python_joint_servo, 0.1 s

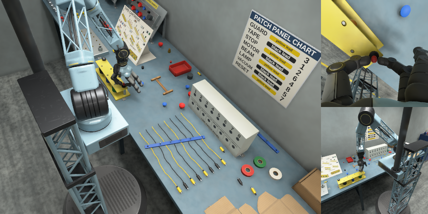R joints -75 44 -34 130 65 25 34, 392 340 101, 0 0 -100, 67 -74 0, 16, tips 0 -22 158, 30 110 168, 0 17 160, -30 110 168. Torso joints 673. Base. Camera -128 -698 1228, 41 51 -76, 82 -57 6
arm.servo_j([-1.318, 0.767, -0.596, 2.278, 1.140, 0.443, 0.591])
arm.gripper.move(0.016)
arm.move_thumb(0.000, -0.022, 0.158)
arm.move_index(0.030, 0.110, 0.168)
arm.move_middle(0.000, 0.017, 0.160)
arm.move_ring(-0.030, 0.110, 0.168)
torso.move(0.673)
base.move(0.000, 0.000, 0.000)

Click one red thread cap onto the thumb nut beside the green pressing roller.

arm.servo_j([-1.322, 0.764, -0.602, 2.278, 1.133, 0.447, 0.598])
arm.gripper.move(0.019)
arm.move_index(0.030, 0.116, 0.164)
arm.move_middle(0.000, 0.019, 0.160)
arm.move_ring(-0.030, 0.116, 0.164)
